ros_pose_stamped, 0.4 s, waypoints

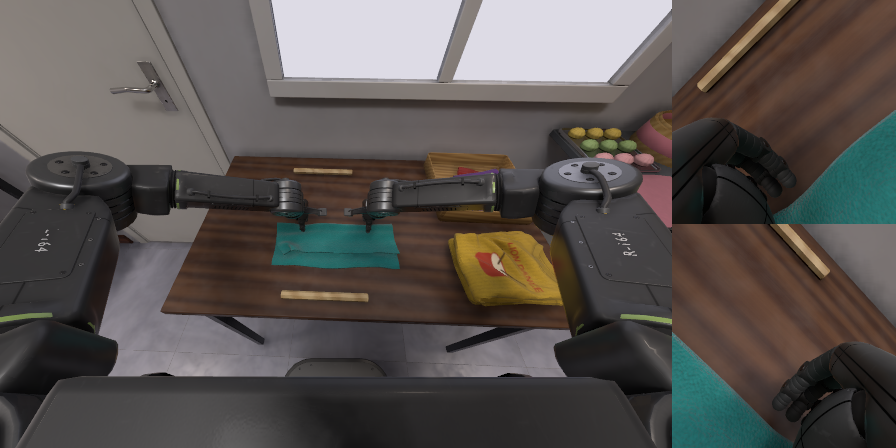R 525 -93 791, -15 -1 -99, 99 1 -15, 35, tips 12 15 105, 17 63 105, 3 63 105, -11 63 102, -23 65 92. L 526 98 789, -15 1 -99, -99 -1 15, 30, tips 13 -19 104, 18 -61 105, 3 -63 105, -11 -63 103, -23 -65 92. Base. Head 0 54. Camera 128 0 1338, 59 0 -81, 0 -100 0
right_pose: {position: {x: 0.5253, y: -0.0927, z: 0.7908}, orientation: {x: -0.703, y: -0.708, z: 0.055, w: 0.048}}
right_gripper: {position: 0.0349}
right_thumb: {thumb_x: 0.0123, thumb_y: 0.0152, thumb_z: 0.1048}
right_index: {index_x: 0.0174, index_y: 0.0625, index_z: 0.1054}
right_middle: {middle_x: 0.0031, middle_y: 0.0629, middle_z: 0.1051}
right_ring: {ring_x: -0.0107, ring_y: 0.0631, ring_z: 0.1024}
right_little: {little_x: -0.0230, little_y: 0.0650, little_z: 0.0921}
left_pose: {position: {x: 0.5261, y: 0.0985, z: 0.7889}, orientation: {x: 0.707, y: -0.704, z: -0.056, w: 0.048}}
left_gripper: {position: 0.0303}
left_thumb: {thumb_x: 0.0130, thumb_y: -0.0192, thumb_z: 0.1038}
left_index: {index_x: 0.0176, index_y: -0.0611, index_z: 0.1051}
left_middle: {middle_x: 0.0034, middle_y: -0.0631, middle_z: 0.1049}
left_ring: {ring_x: -0.0106, ring_y: -0.0632, ring_z: 0.1026}
left_little: {little_x: -0.0228, little_y: -0.0653, little_z: 0.0919}
base: {forward: 0.0000, left: 0.0000, turn_left: 0.000}
head: {pan: 0.002, tilt: 0.941}

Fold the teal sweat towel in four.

right_pose: {position: {x: 0.5264, y: -0.0927, z: 0.7833}, orientation: {x: -0.703, y: -0.708, z: 0.053, w: 0.047}}
right_thumb: {thumb_x: 0.0124, thumb_y: 0.0152, thumb_z: 0.1049}
right_index: {index_x: 0.0174, index_y: 0.0627, index_z: 0.1054}
right_middle: {middle_x: 0.0030, middle_y: 0.0633, middle_z: 0.1051}
right_ring: {ring_x: -0.0106, ring_y: 0.0634, ring_z: 0.1023}
right_little: {little_x: -0.0228, little_y: 0.0652, little_z: 0.0921}
left_pose: {position: {x: 0.5282, y: 0.0982, z: 0.7819}, orientation: {x: 0.707, y: -0.704, z: -0.055, w: 0.047}}
left_gripper: {position: 0.0349}
left_thumb: {thumb_x: 0.0130, thumb_y: -0.0154, thumb_z: 0.1041}
left_index: {index_x: 0.0176, index_y: -0.0635, index_z: 0.1049}
left_middle: {middle_x: 0.0034, middle_y: -0.0628, middle_z: 0.1049}
left_ring: {ring_x: -0.0105, ring_y: -0.0635, ring_z: 0.1026}
left_little: {little_x: -0.0228, little_y: -0.0660, little_z: 0.0919}
base: {forward: 0.0000, left: -0.0002, turn_left: 0.000}
head: {pan: 0.004, tilt: 0.940}
